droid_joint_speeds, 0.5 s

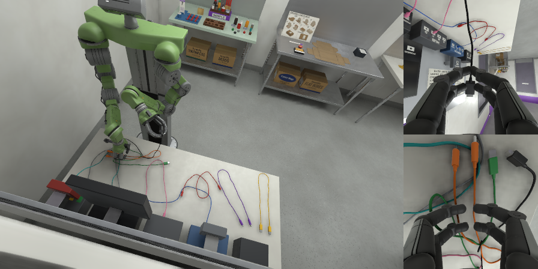R joints -33 -21 75 50 132 132 -18, 419 20 41, 0 0 -100, -100 -4 0, 10, tips 18 -15 131, 18 12 130, -18 12 130, -18 -12 131. L joints -35 -36 64 114 36 156 66, 374 262 312, 42 78 -47, -88 47 0, 0, tips 19 4 146, 18 -4 146, -18 -15 145, -18 14 146. Torso joints 741. Base. Camera 895 489 1124, -59 -2 -81, -22 96 14

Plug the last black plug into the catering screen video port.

[-0.02, 0.06, -0.18, 0.02, 0.11, -0.17, 0.13, 1.00, 0.000, 0.014, 0.000, 0.000, -0.014, 0.000, 0.000, -0.013, 0.000, 0.000, 0.014, 0.000, 0.00, 0.00, 0.00, 0.00, 0.00, 0.00, 0.00, 1.00, 0.000, 0.000, 0.000, 0.000, 0.000, 0.000, 0.000, 0.000, 0.000, 0.000, 0.000, 0.000, 0.000, 0.000, 0.000, 0.000]
